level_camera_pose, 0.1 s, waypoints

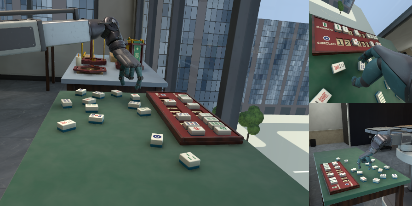R -75 227 1009, 0 100 1, 84 1 -55, 58, tips 15 11 122, 24 84 123, 6 85 123, -8 31 78, -18 32 70. Base. Camera 306, 2 28 96, 100 -9 0
R481557502500600501584501445058t500500500i500500500m500500500r500500500l500500500 B500500500

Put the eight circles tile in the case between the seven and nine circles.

R474557500500600500578500437058t500500501r500500499l500500501
